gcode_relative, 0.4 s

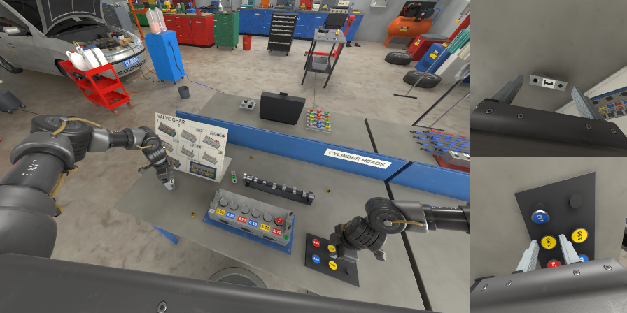R 308 -366 25, 0 0 -100, -97 23 0, 42. L 544 398 40, 0 0 -100, 93 37 0, 96. Base. Camera 128 8 738, 66 7 -75, 11 -99 0

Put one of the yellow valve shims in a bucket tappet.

T1 G91 G1 X0.0 Y0.0 Z0.0 A0.0 B0.0 C0.0 S27.8
